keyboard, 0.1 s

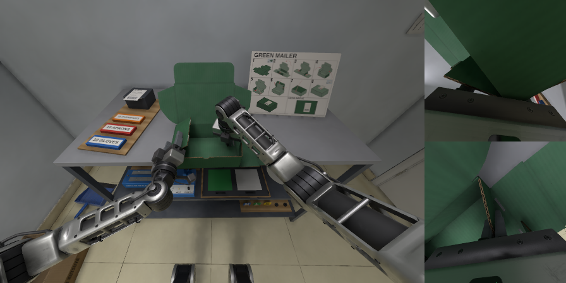R 72 436 418, 12 96 25, 92 -1 -40, 3. L -139 362 363, -1 3 100, -70 71 -3, 60. Base. Head 0 46. Camera 452, 0 71 70, 100 0 0

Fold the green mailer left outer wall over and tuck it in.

R> x2 L> x1
